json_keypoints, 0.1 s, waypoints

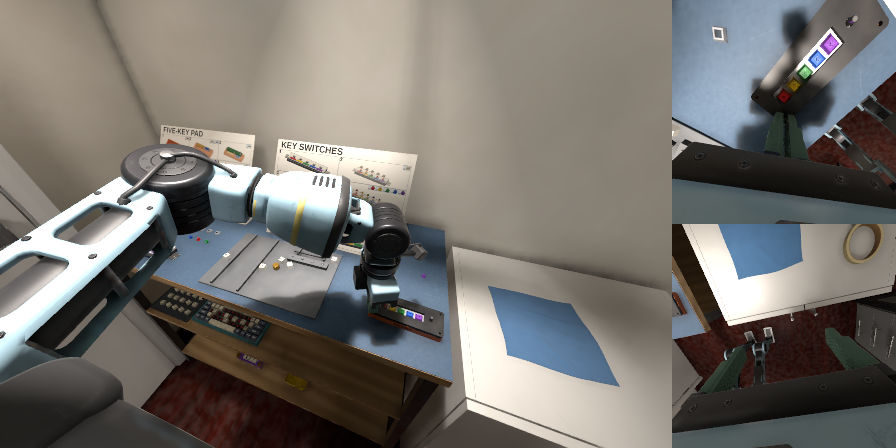R 414 -377 201, 0 0 -100, 0 -100 0, 110. L 491 43 37, 0 0 -100, -91 -41 0, 5. Base. Camera 194 28 471, 76 25 -60, 32 -95 0
{"right": {"points": [414.0, -377.3, 320.5, 414.1, -312.3, 200.5, 414.1, -442.3, 200.5]}, "left": {"points": [490.7, 42.5, 157.3, 479.6, 37.8, 37.3, 502.1, 47.9, 37.4]}, "base": [0.0, 0.0, 0.000]}

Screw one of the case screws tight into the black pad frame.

{"right": {"points": [414.5, -377.5, 320.1, 414.6, -312.6, 200.1, 414.5, -442.6, 200.1]}, "left": {"points": [490.7, 42.1, 155.6, 481.0, 40.8, 35.6, 500.8, 43.7, 35.7]}, "base": [-0.5, 0.3, 0.000]}
